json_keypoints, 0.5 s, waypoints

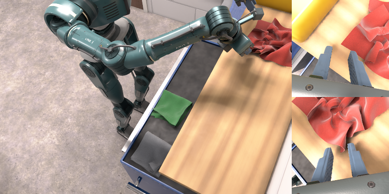R 644 -60 701, 29 46 -84, 85 -53 1, 27. L 614 94 726, 48 22 -85, 42 -91 0, 30. Base. Camera 736 -675 1417, -34 39 -86, 86 49 -12
{"right": {"points": [609.4, -114.3, 801.4, 624.5, -47.1, 700.4, 664.3, -72.1, 700.7]}, "left": {"points": [556.1, 67.3, 827.7, 624.4, 71.4, 726.1, 603.6, 116.4, 726.0]}, "base": [0.0, 0.0, 0.000]}

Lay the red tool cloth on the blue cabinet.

{"right": {"points": [612.3, -109.5, 791.8, 627.6, -42.3, 690.8, 667.3, -67.3, 691.0]}, "base": [0.0, 0.1, 0.000]}
